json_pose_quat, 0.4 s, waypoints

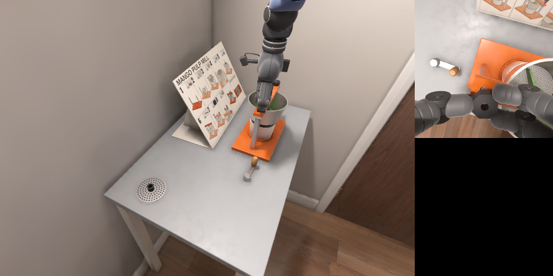R 819 -214 219, 1 1 -100, 62 -79 0, 18, tips 0 -22 158, 15 18 160, -15 18 160. Base. Camera 453 280 618, 59 -44 -68, -60 -80 -1
{"arm": {"position": [0.819, -0.214, 0.219], "rotation": [0.001, -0.946, -0.325, -0.005], "gripper": 0.018, "thumb": [0.000, -0.022, 0.158], "index": [0.015, 0.018, 0.160], "middle": [-0.015, 0.018, 0.160]}, "base": [0.000, 0.000, 0.000]}

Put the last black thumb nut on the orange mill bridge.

{"arm": {"position": [0.822, -0.212, 0.215], "rotation": [0.002, -0.946, -0.324, -0.005], "gripper": 0.003, "thumb": [0.000, -0.017, 0.157], "index": [0.015, 0.012, 0.156], "middle": [-0.015, 0.012, 0.157]}}
